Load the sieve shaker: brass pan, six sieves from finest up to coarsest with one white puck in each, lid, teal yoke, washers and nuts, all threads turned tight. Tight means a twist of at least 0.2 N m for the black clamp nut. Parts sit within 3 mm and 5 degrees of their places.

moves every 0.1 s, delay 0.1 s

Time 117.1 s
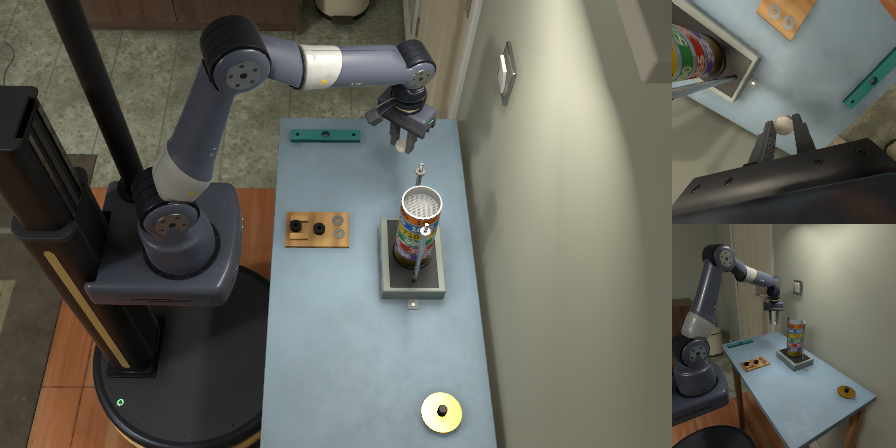C557 R538774473500600500421500562026e462687450

R480470458
R480470459
R480469459
R481470459
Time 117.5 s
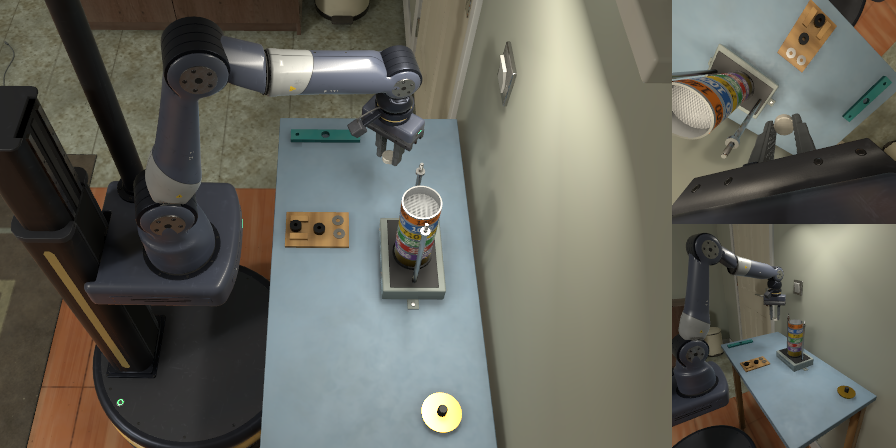C557 R529761455500600500421500562026e448681442

R484470459
R495474461
R510479465
R530487472
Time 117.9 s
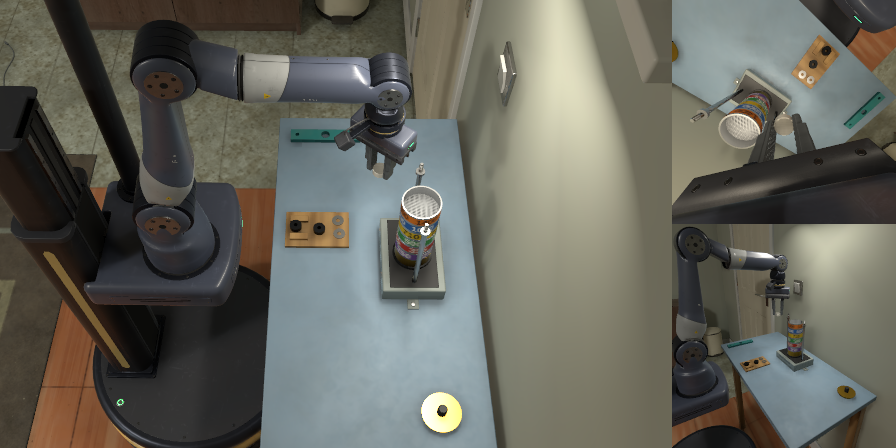C557 R527749438500600501421500562026e444680438

R543497479
R541510485
R531521490
R517531495
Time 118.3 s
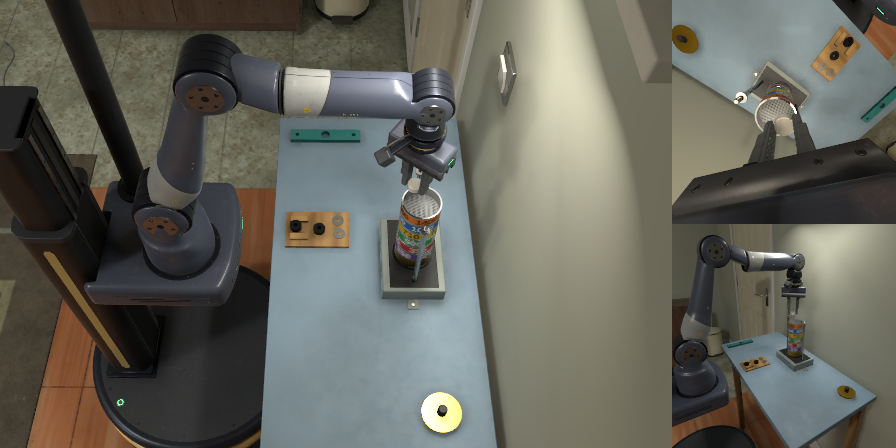C557 R543753431499600500421499562026e460685436

R505536499
R500529500
R499516500
R498507500
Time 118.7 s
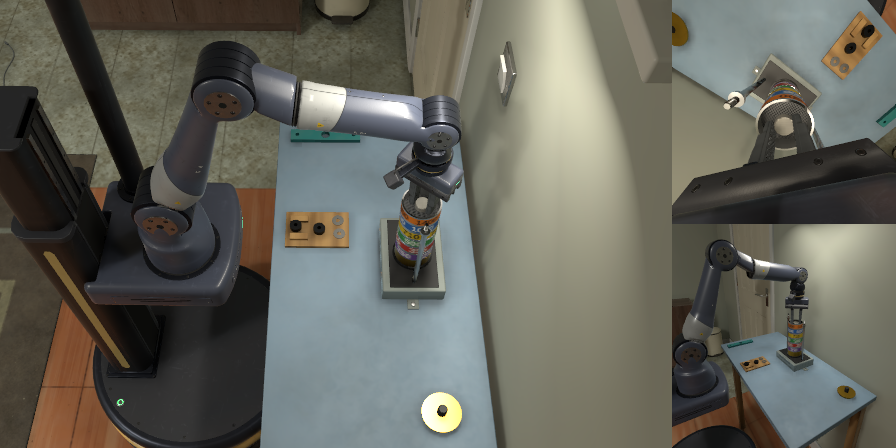C557 R545765431500600500421500562026e464687436

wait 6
R500500500
hold
hold
hold
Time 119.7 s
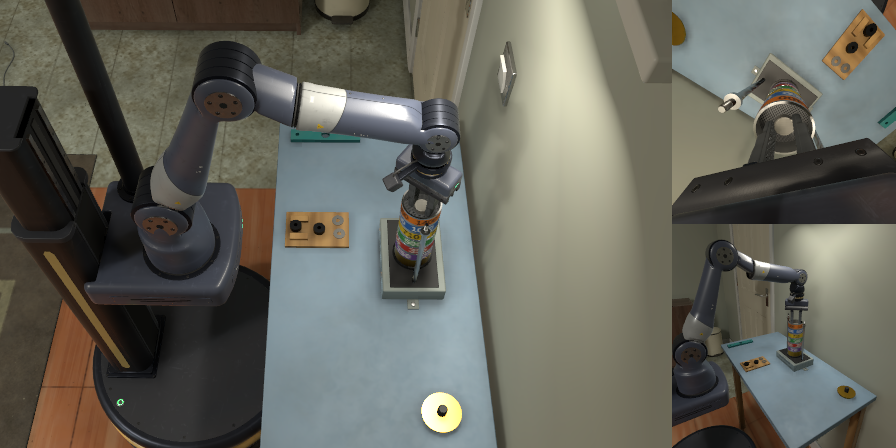C557 R545766431500600500421500562026e464687436

R499500500500500500514
hold
hold
R499499499
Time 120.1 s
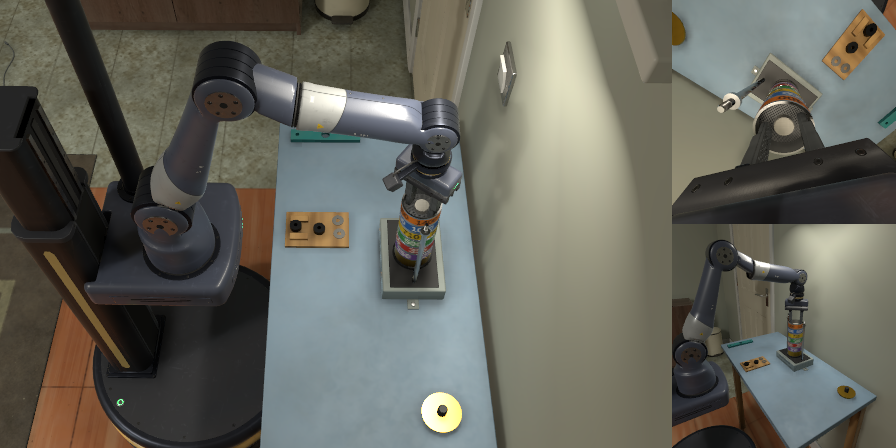C557 R545766431500600500421500562040e464687436

R499495499
R499487499
R500474498
R500461495
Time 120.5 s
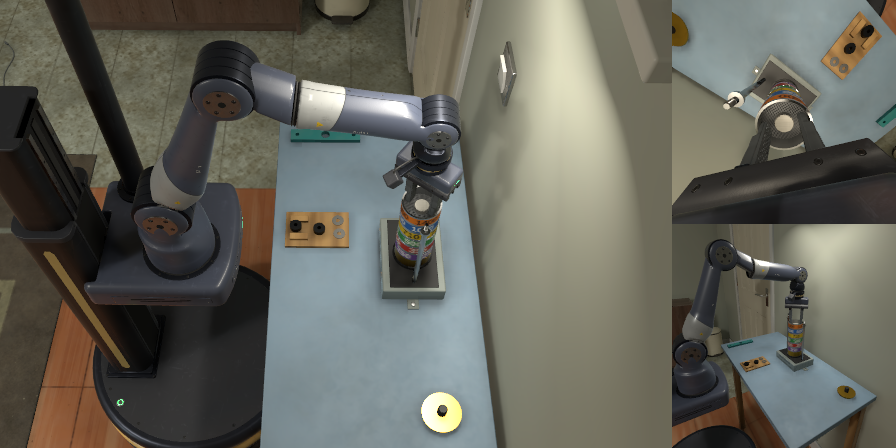C557 R545760431500600500421500562040e462686436

R501458486
R502466473
R504482461
R505498452
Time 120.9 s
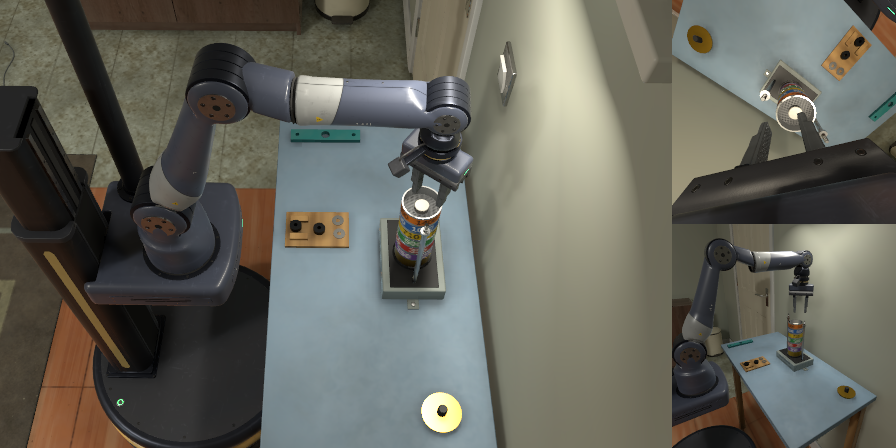C557 R546746420500600500421500562040e463687432

R505509449
R505514448
R505515449
R505516448
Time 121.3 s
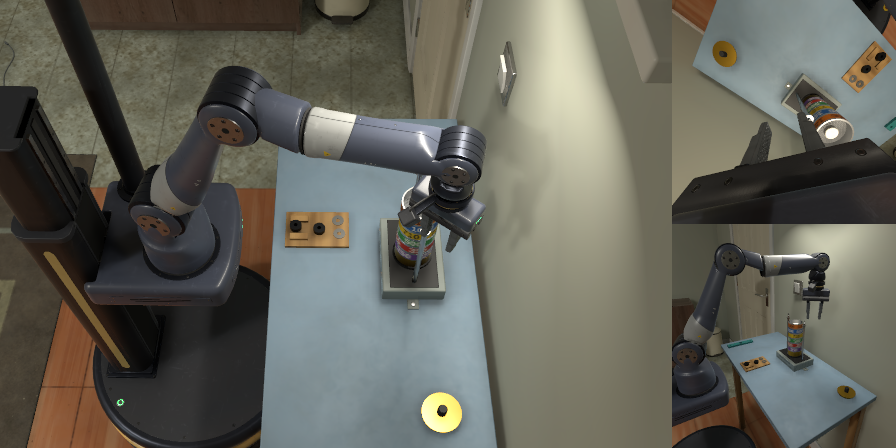C557 R549751397500600501421499562040e469691423

R504516448
R504516450
R505516451
R505517451
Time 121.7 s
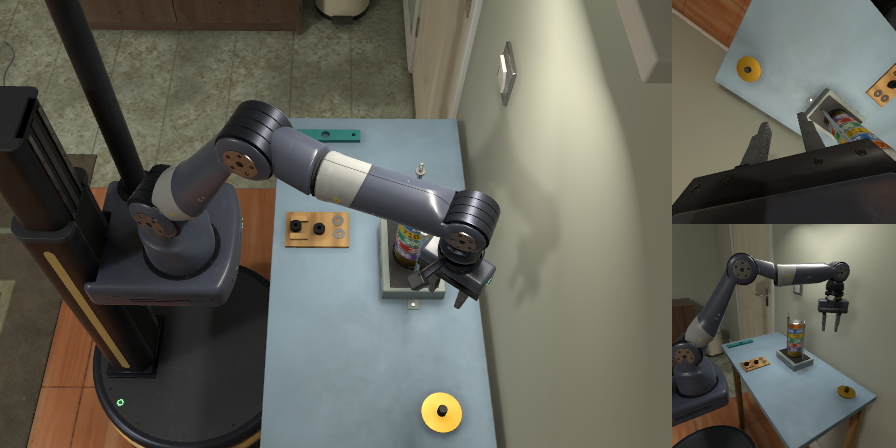C557 R551758375500600501421499562040e476699412

R505521451
R504526455
R503534462
R502542470
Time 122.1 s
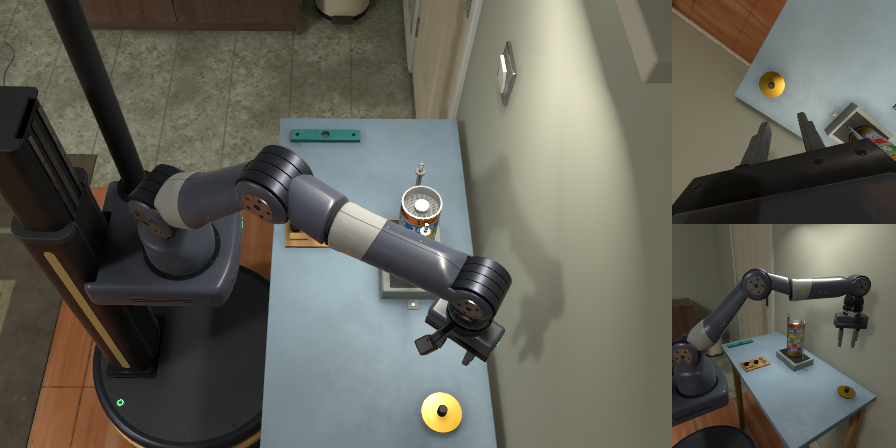C557 R553770355499600501421499562040e483710400

R502547479
R501550489
R500551496
R499549499
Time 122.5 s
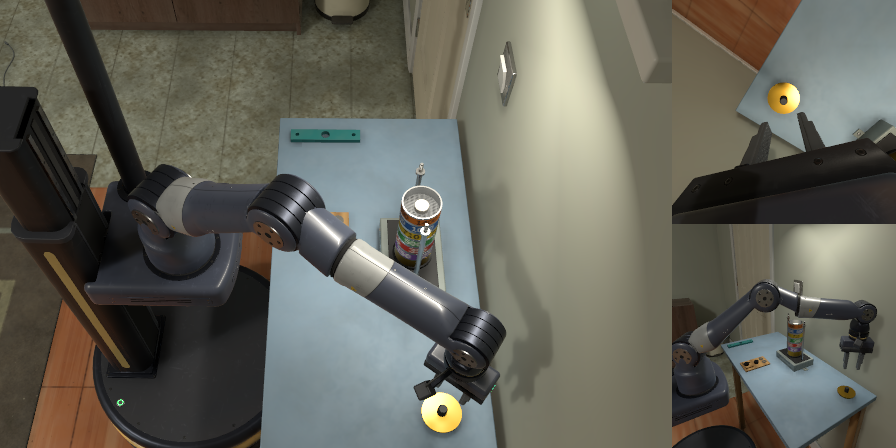C557 R554793349500600501421499562040e486718396

R498541500
R499528501
R499516501
R499505501
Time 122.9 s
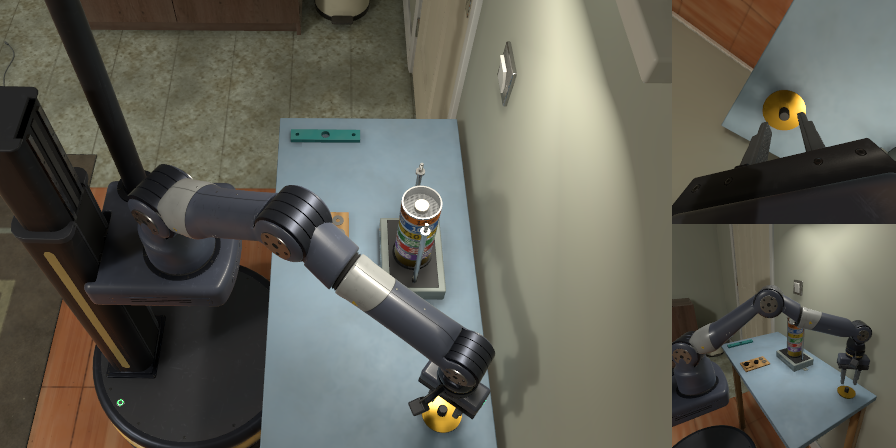C557 R554807349500600500421500562040e488721394

hold
hold
R500498500
hold
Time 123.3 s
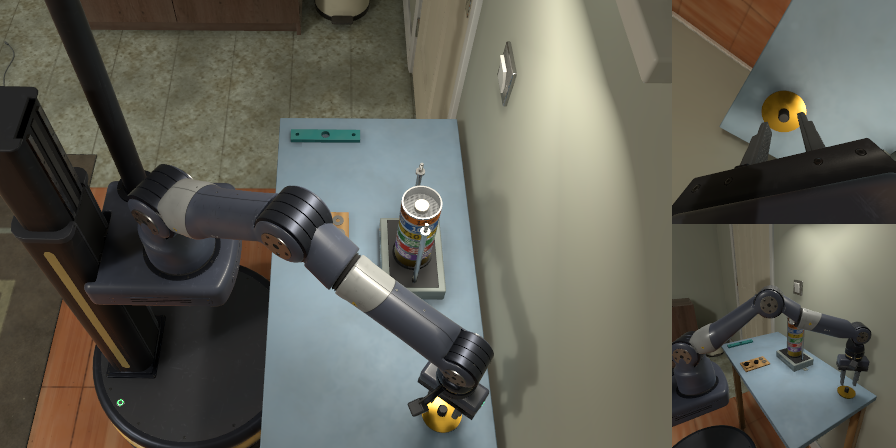C557 R554807349500600500421500562040e488721394

hold
R499504500
R499509500
R499514501
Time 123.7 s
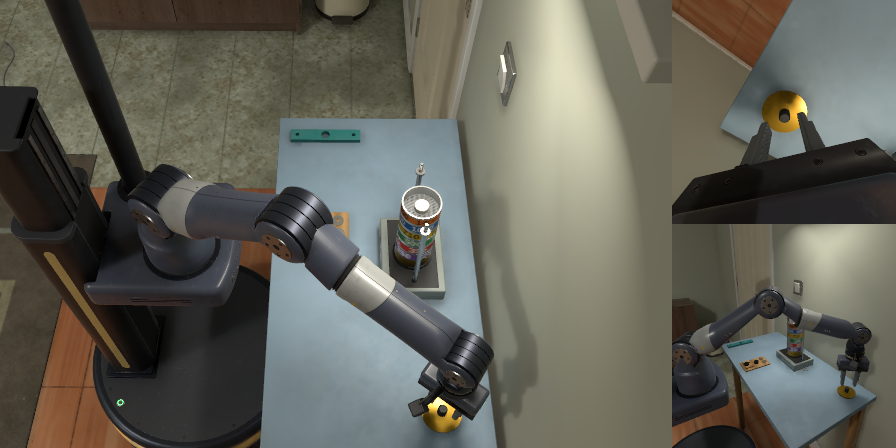C557 R554809349500600500421500562040e489722394

R499516501
R499513500
R499508500
hold
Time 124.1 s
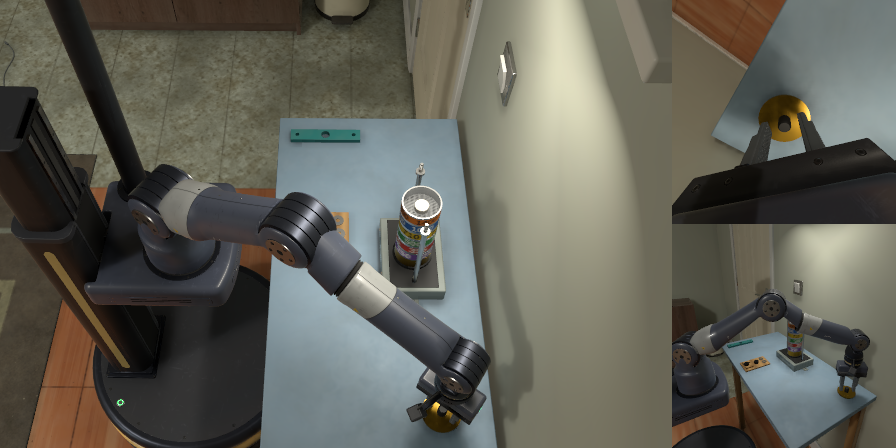C557 R554815349500600500421500562040e490724393

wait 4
R499499501
hold
hold
hold
R500499500500500500469
hold
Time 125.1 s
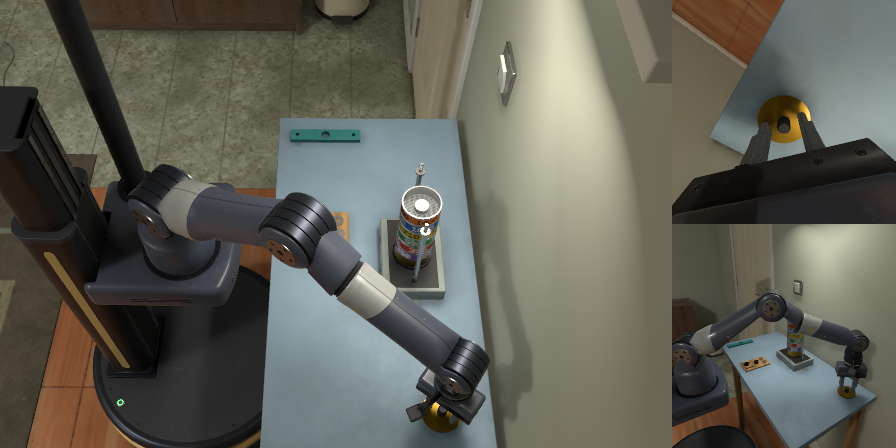C557 R554815349500600500421500562040e490725393

hold
R499499501
hold
hold
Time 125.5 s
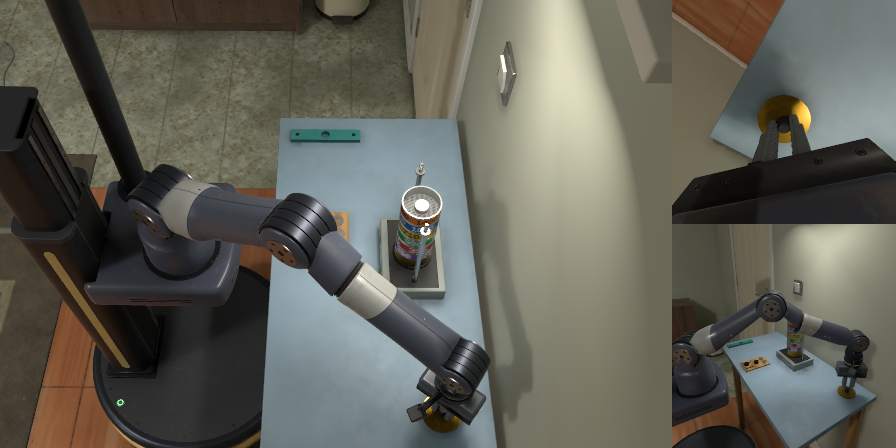C557 R554815349500600500421500562017e490725393

R499495501
R498487502
R495476510
R489467522
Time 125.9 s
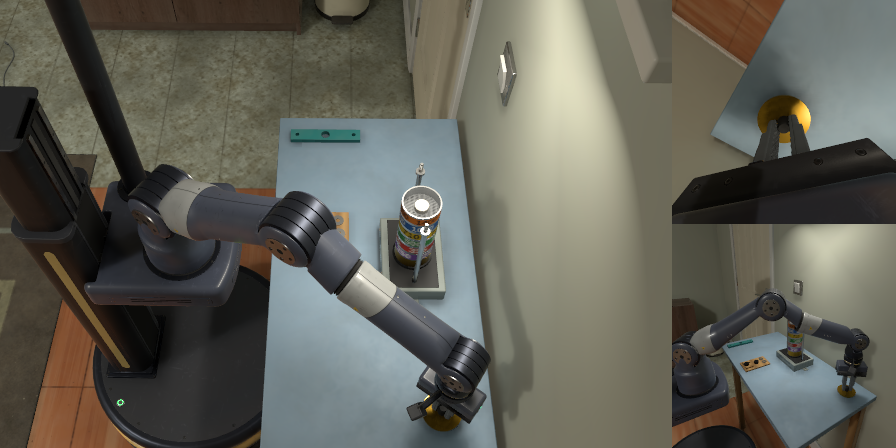C557 R554811350500600500421500562017e488721395

R485464532
R482465538500500500500
R482467541
R481466542
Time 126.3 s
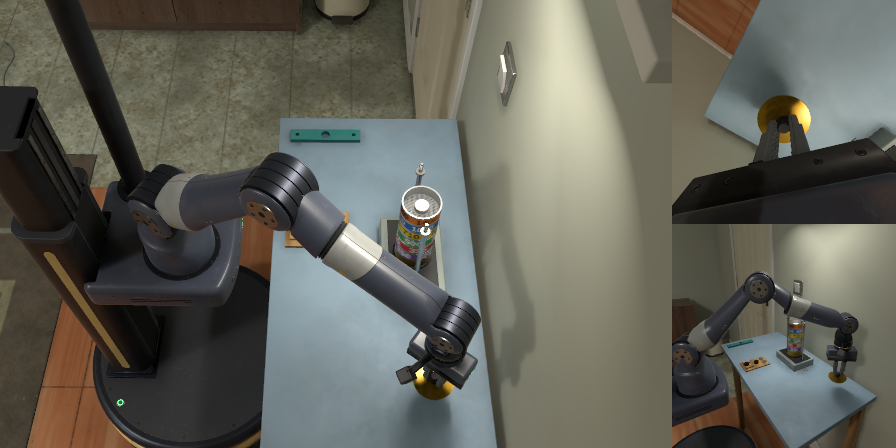C557 R547797364500600500421500562017e479704406

R481466542
R481467541
R481467541
R481467541
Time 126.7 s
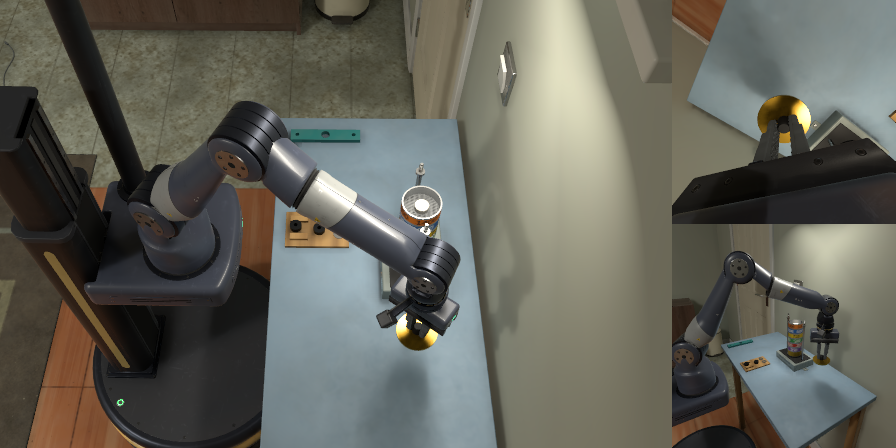C557 R539782382500600500421500561017e467691418

R481467542
R481466542
R482467541
R482468540
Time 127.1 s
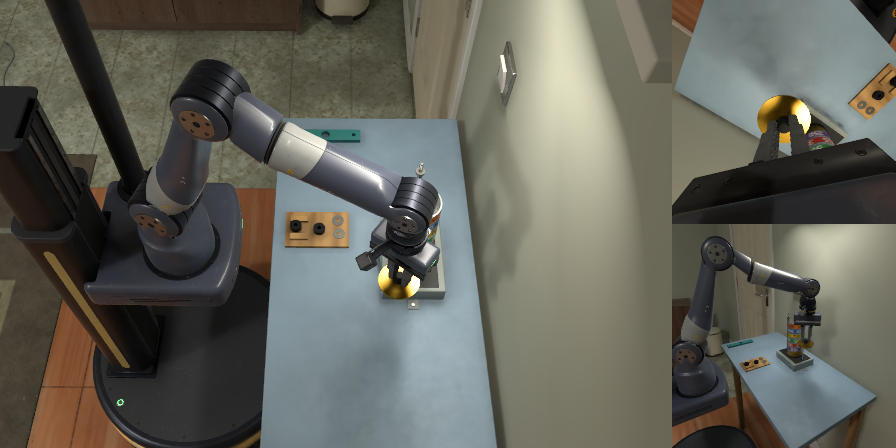C557 R531768401500600499421501562017e454683428

R482467542
R484467542
R494471538
R510477534
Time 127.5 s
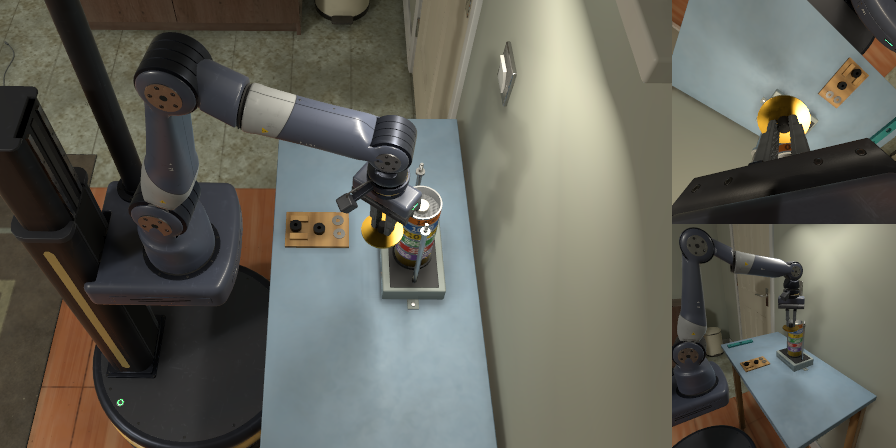C557 R524754419500600499421501562017e443680435

R528485527
R543494519
R543502512
R532508507
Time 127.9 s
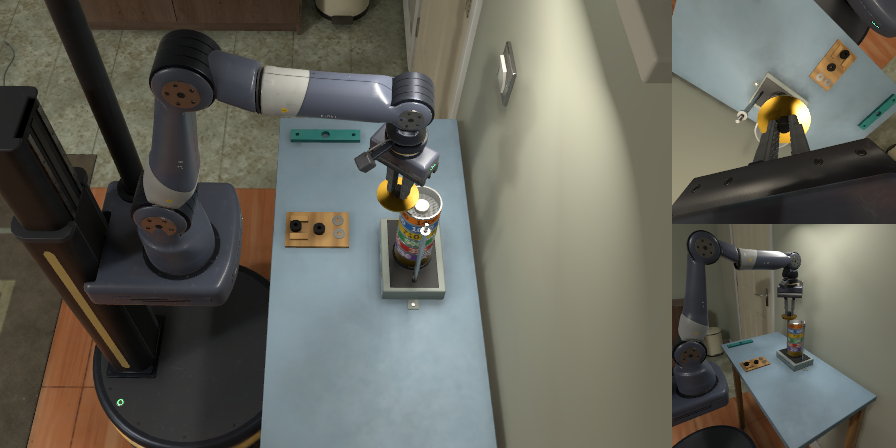C557 R538749430499600500421500562017e457684436

R517511503
R507514501
R500511500
hold
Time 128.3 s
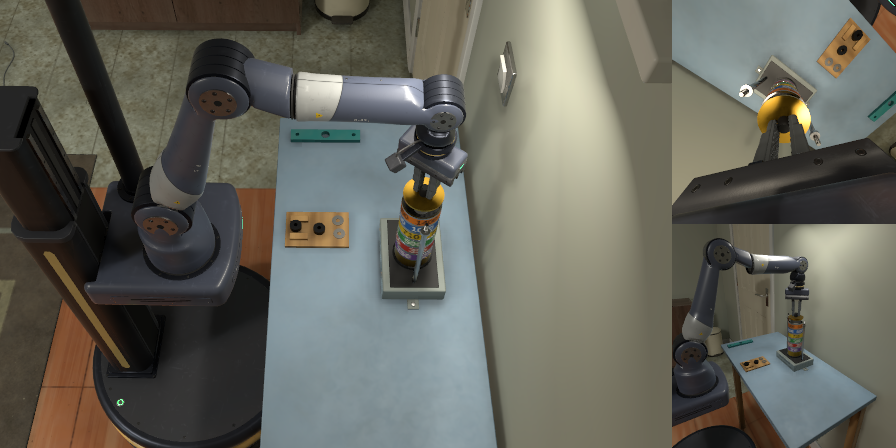C557 R545755431500600500421500562017e462686436

R499500499
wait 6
R499499499
hold
hold
hold
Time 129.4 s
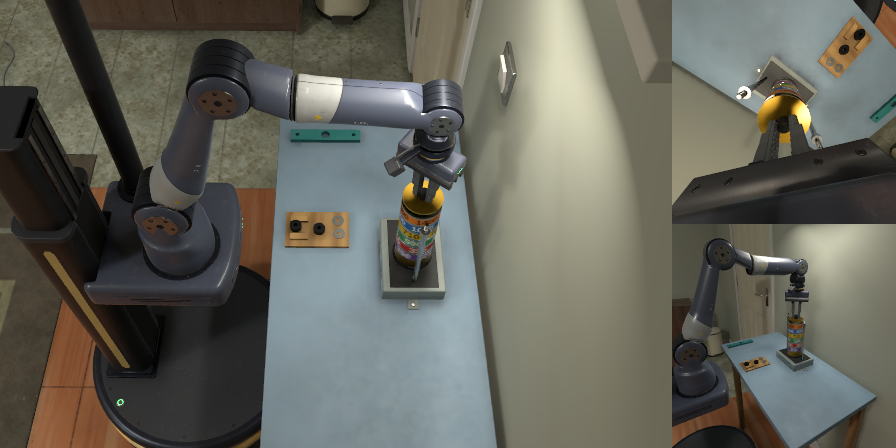C557 R545755431500600500421500562017e462686436

R499501500
R499502500
R500503499
R500503499
R499503500
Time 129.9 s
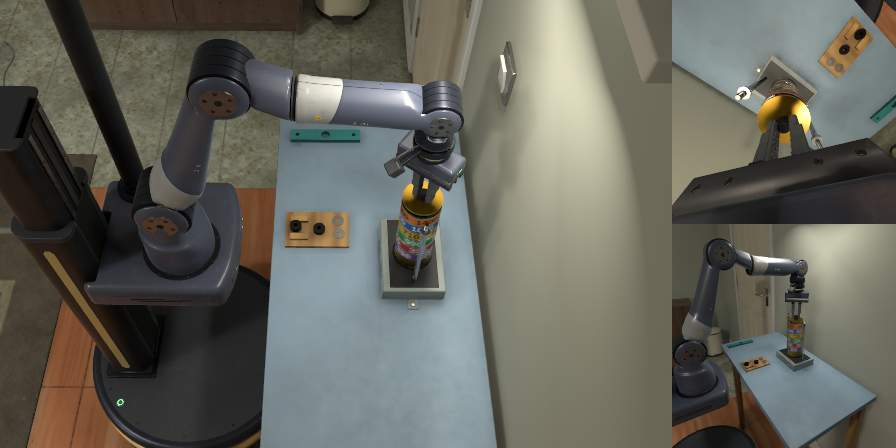C557 R545757431500600500421500562017e462686436

R499503500
R499503500
R499504499
hold
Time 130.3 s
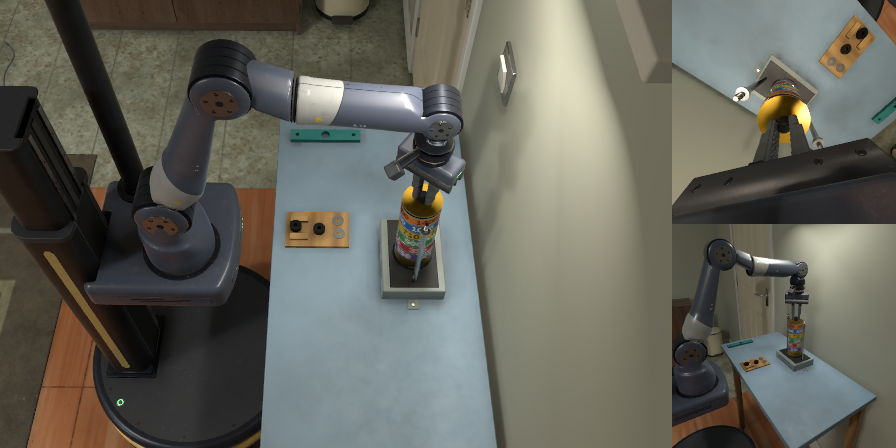C557 R545758431500600500421500562017e462686436

hold
R499500500
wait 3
R500499500
hold
hold
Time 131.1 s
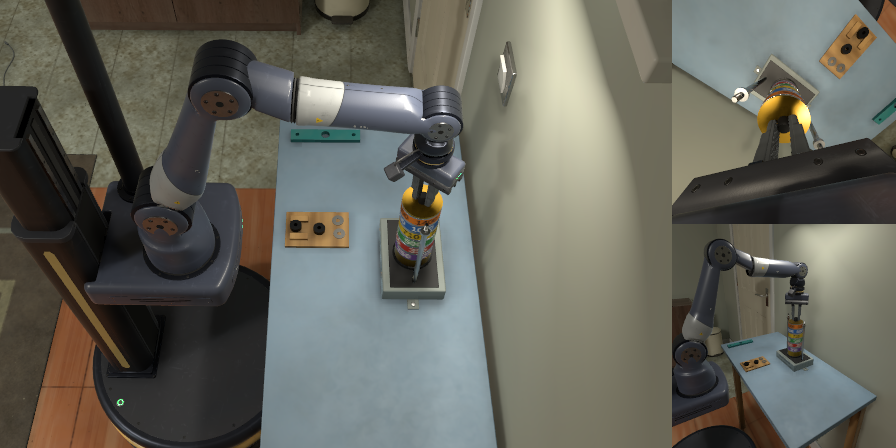C557 R545759431500600500421500562017e462686436

hold
R499499500500500500531
hold
hold
hold
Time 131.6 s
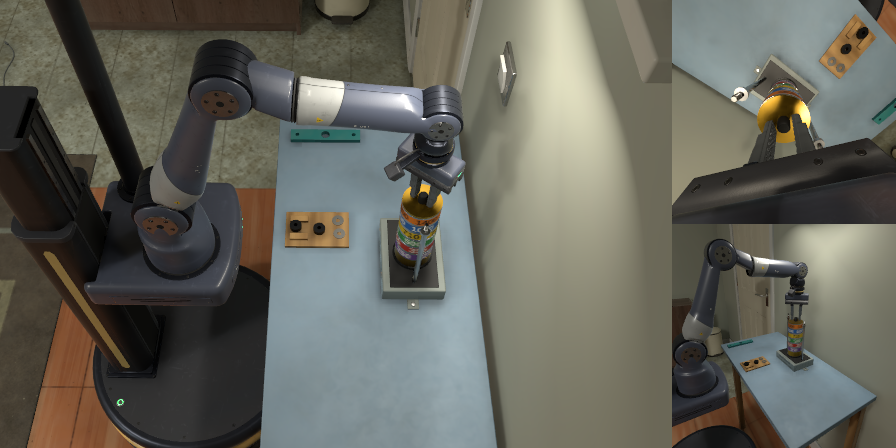C557 R545759431500600500421500562035e462686436

hold
hold
R499495499
R499487499
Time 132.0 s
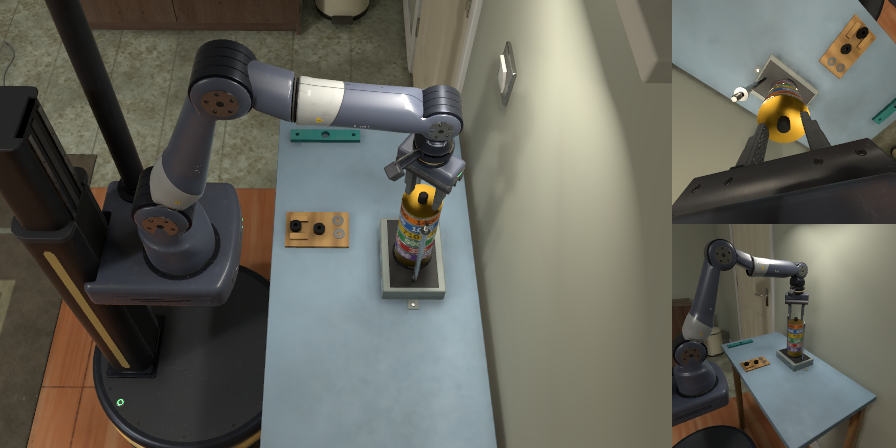C557 R545758431500600500421500562048e462686436

R494479500500501500500
R485474500500503500500
R472478502500506500500
R459490505500509500500
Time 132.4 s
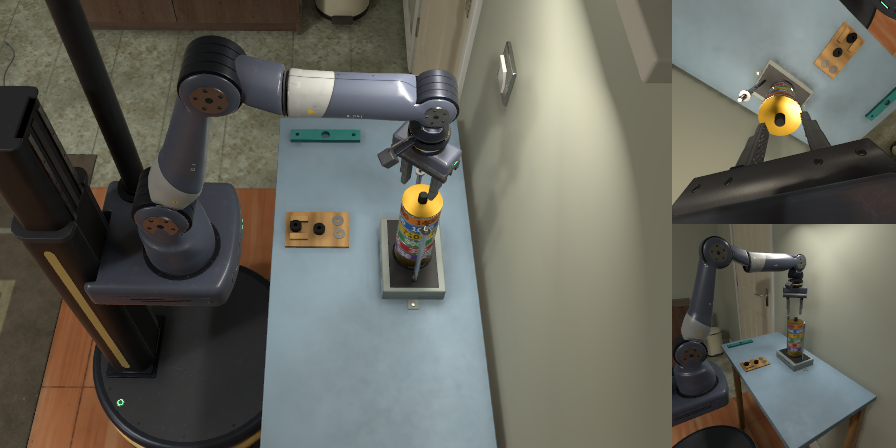C557 R539749431500600500424500565048e455683436

R457503514500512500500
R465515526500513500500
R476522537500512500500
R482525543501512500500
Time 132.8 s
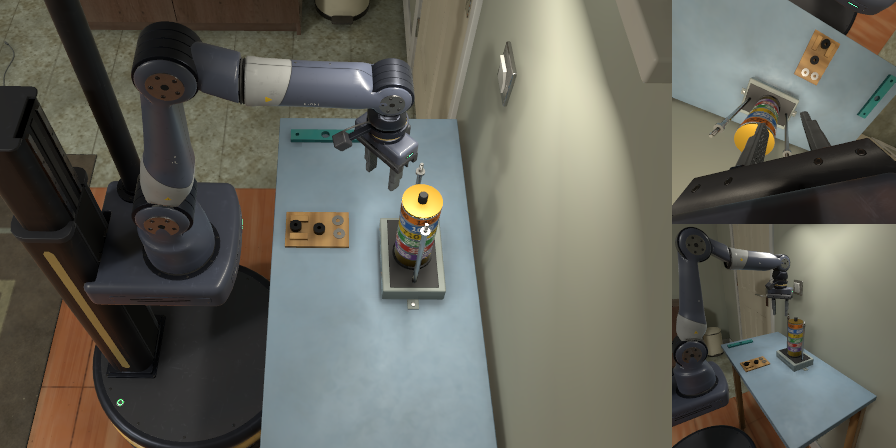C557 R524754442500600499438501578048e441679439

R485527544501512500500
R486527544501511501500
R486527545501511501500
R486527544501511500500
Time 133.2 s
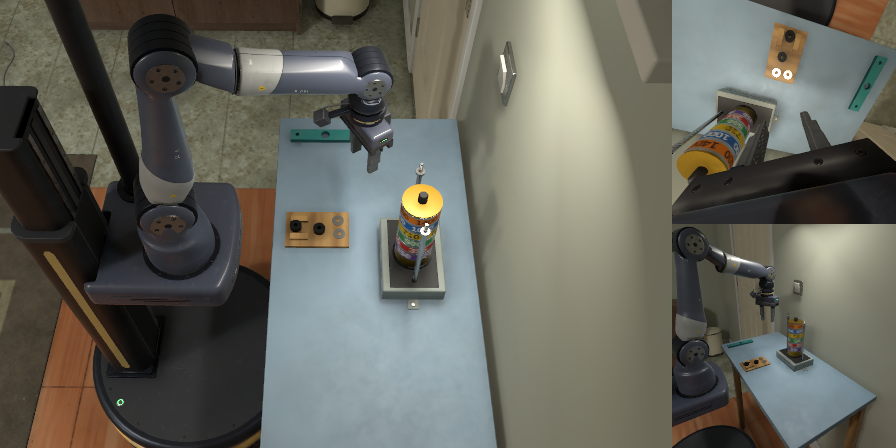C557 R517766462500600499452500588048e441679442

R486527544501512500500
R486526544501512500500
R486527545500511500500
R486527545500511500500
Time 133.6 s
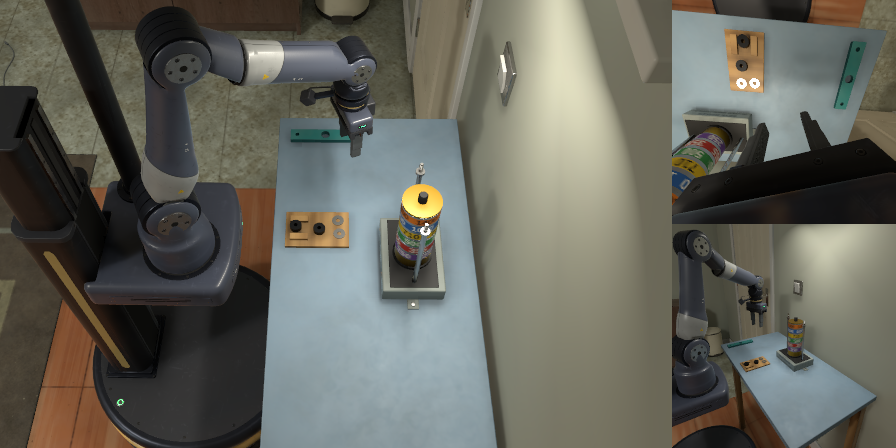C557 R511778482500600499469501595048e445681449

R486527545501512500500
R486526545501512500500
R486527545501512500500
R486527544501511500500
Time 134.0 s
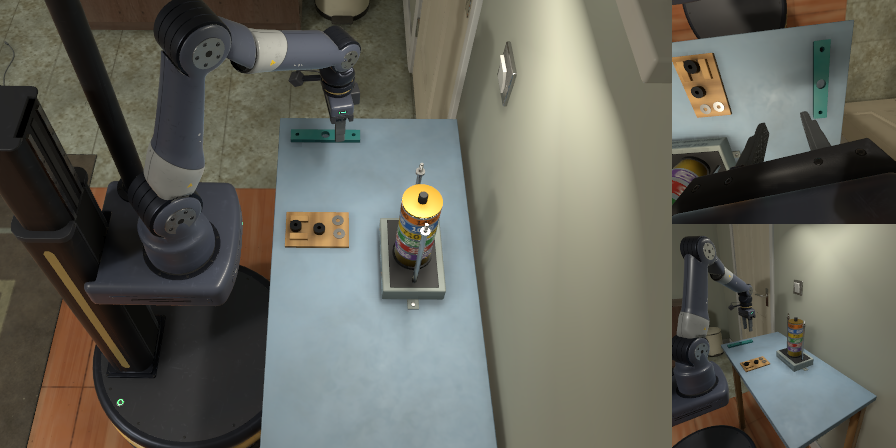C557 R505790502500600499487501599048e450684459

R487528541501511500500
R489529536501510500500
R492526526501506500500
R496523513501503500500
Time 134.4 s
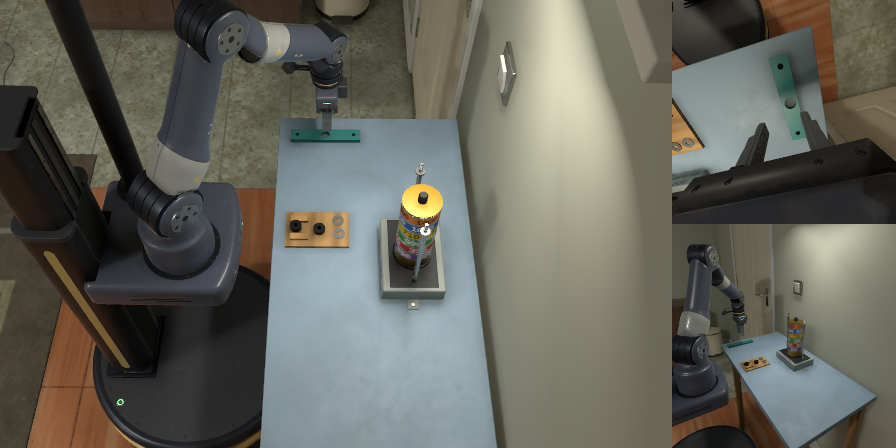C557 R500803518500600499501501600048e455690472

R499514503
hold
hold
R500499499
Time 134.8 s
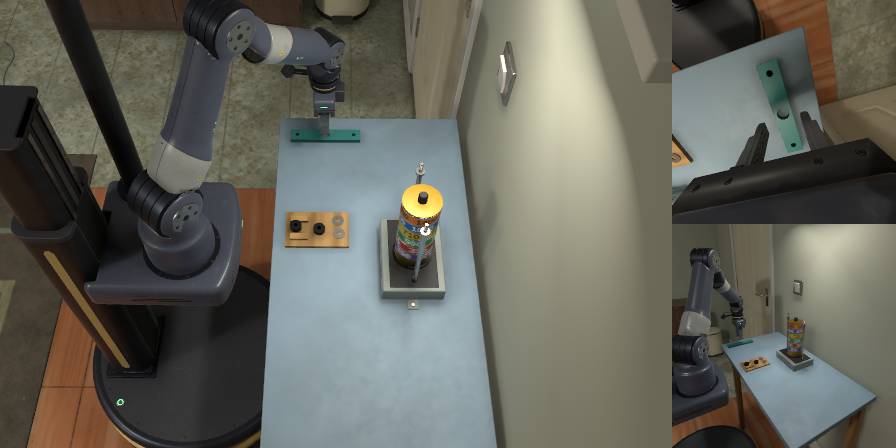C557 R500807518500600500501500600048e457692473

hold
R500500499
hold
R500500499
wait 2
R500505499
R501512498
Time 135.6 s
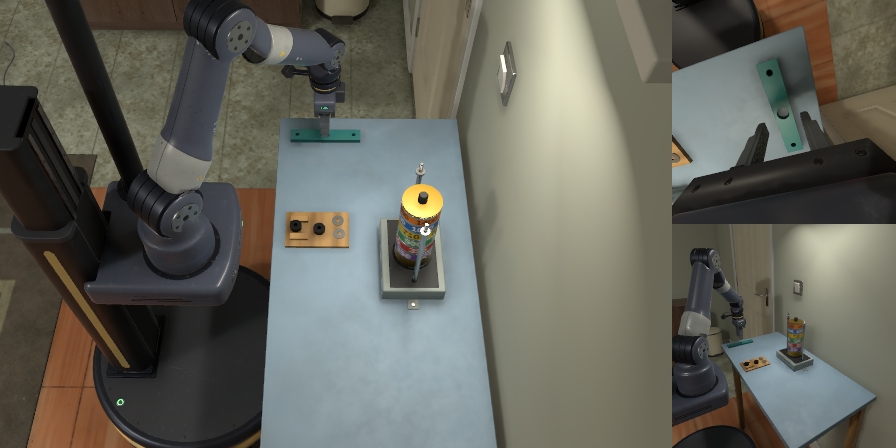C557 R500808518500600500501500600048e457692474

R500519498
R500523499
R500520499
R500511499
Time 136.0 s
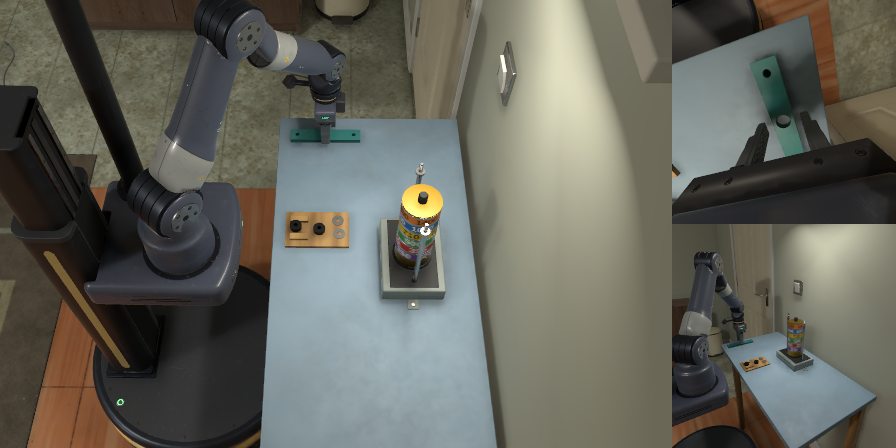C557 R501817518500600499501501600048e461696478

R499504499
R499501499
hold
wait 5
R499498499500500500474
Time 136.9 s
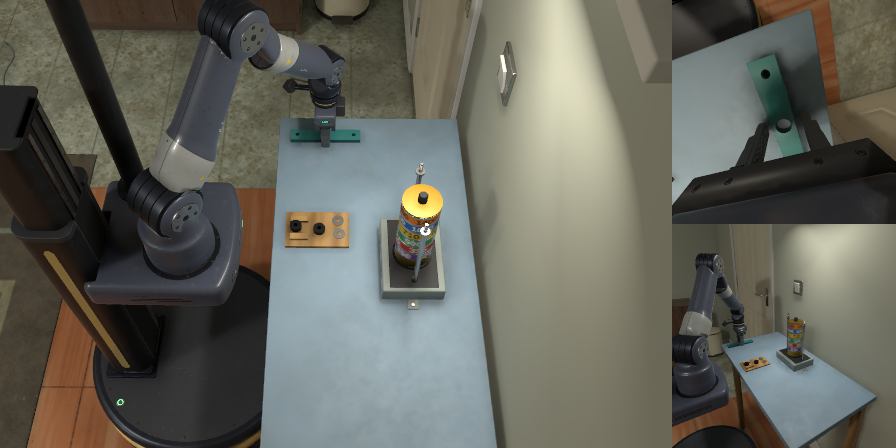C557 R500818518500600500501500600048e462696478

hold
hold
R500500500
hold
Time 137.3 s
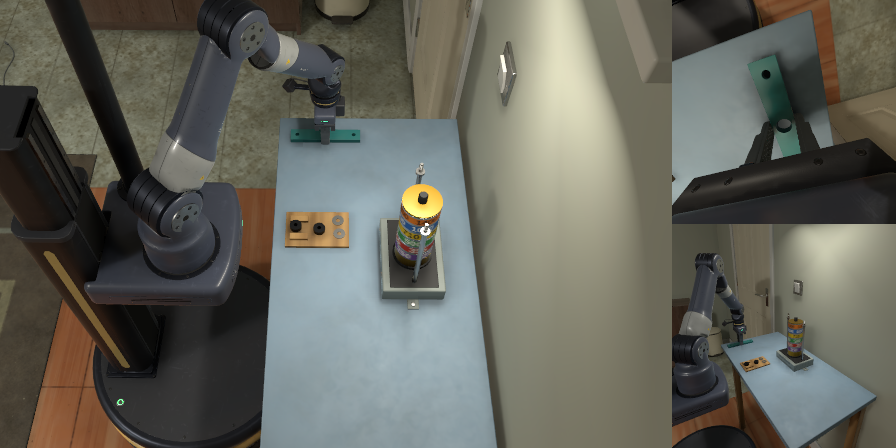C557 R500818518500600500501500600032e462696478

hold
R500495499
R500488498
R502478491500497500500
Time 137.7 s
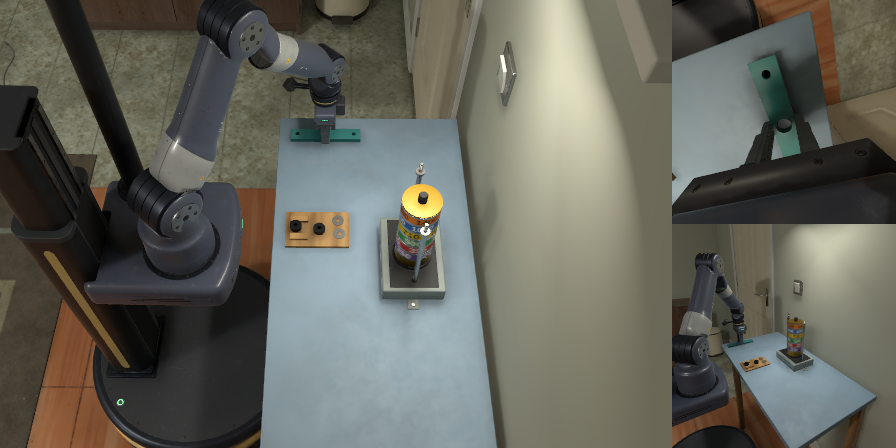C557 R500816518500600499501501600032e461695477

R506470480500491500500
R509467469500487500500
R511468463500484500500
R512468459500482500500
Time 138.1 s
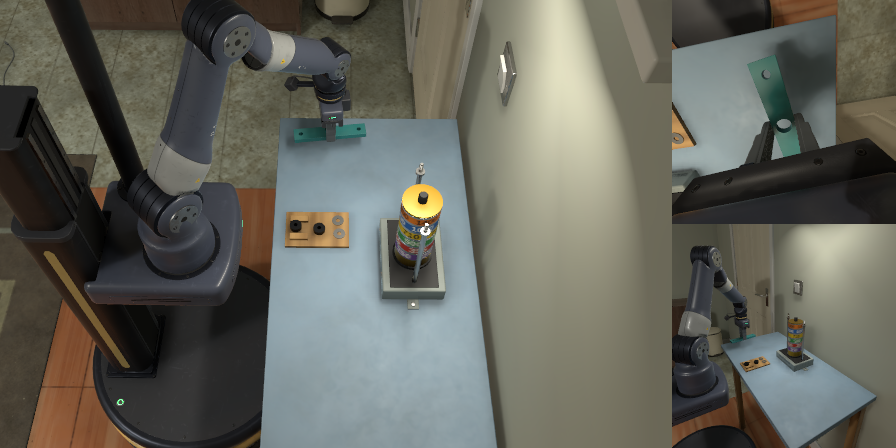C557 R504802506500600500483500598032e456688465

R512468458500482500500
R513467458499482500500
R513466457499481499500
R513467457500481499500
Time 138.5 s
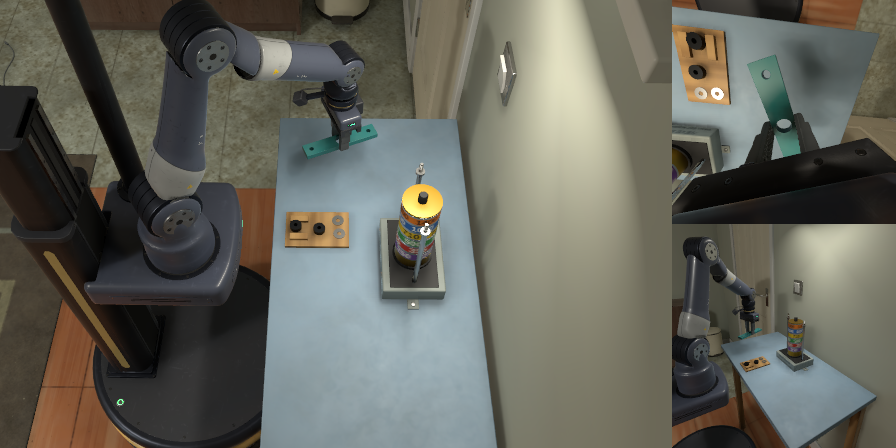C557 R510788488500600500456500590032e449682453

R513468457499481500500
R513468457499481500500
R513467457499481500500
R513468458499482500500
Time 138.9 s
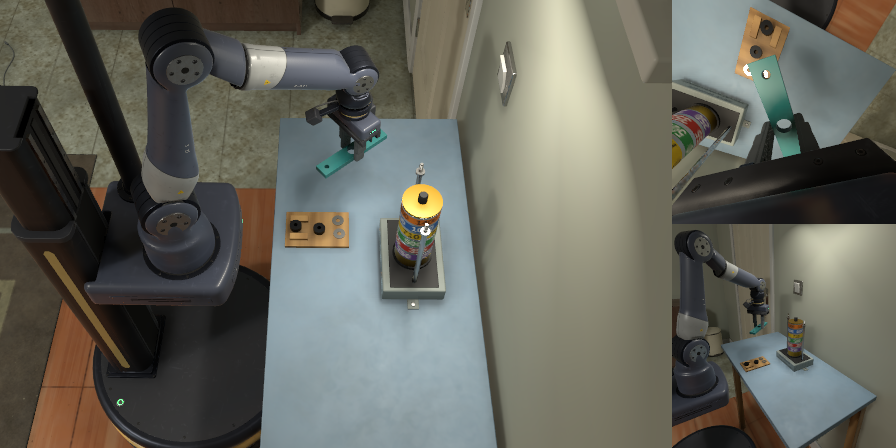C557 R515774469500600500432500573032e443680444

R513468458499482500500
R513468457500481500500
R513467457500481499500
R514467457499482499500
